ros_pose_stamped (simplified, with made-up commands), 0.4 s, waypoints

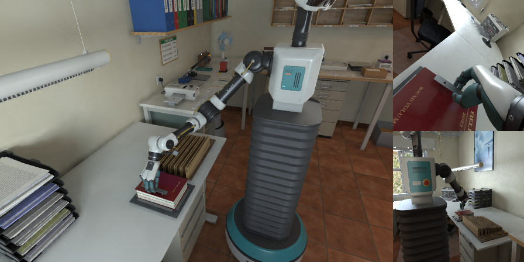R 506 -520 104, 2 1 -100, 100 5 2, 14, tips 15 32 124, 23 62 125, 6 61 124, -10 41 57, -21 39 53. Base. Camera 1108 -7 864, -78 -36 -51, -40 92 -4
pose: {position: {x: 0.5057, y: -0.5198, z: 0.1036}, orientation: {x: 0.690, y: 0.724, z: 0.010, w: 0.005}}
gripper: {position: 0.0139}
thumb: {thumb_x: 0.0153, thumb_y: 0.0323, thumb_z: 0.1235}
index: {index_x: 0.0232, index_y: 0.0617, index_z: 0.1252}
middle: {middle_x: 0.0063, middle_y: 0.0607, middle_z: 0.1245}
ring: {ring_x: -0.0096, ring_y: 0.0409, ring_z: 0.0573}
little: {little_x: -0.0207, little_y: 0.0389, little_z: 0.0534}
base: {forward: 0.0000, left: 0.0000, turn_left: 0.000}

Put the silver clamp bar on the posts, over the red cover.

pose: {position: {x: 0.5067, y: -0.5191, z: 0.1008}, orientation: {x: 0.690, y: 0.724, z: 0.009, w: 0.011}}
gripper: {position: 0.0002}
thumb: {thumb_x: 0.0160, thumb_y: 0.0408, thumb_z: 0.1212}
index: {index_x: 0.0226, index_y: 0.0576, index_z: 0.1240}
middle: {middle_x: 0.0060, middle_y: 0.0557, middle_z: 0.1225}
ring: {ring_x: -0.0098, ring_y: 0.0406, ring_z: 0.0578}
little: {little_x: -0.0206, little_y: 0.0397, little_z: 0.0533}
base: {forward: 0.0001, left: 0.0000, turn_left: 0.000}
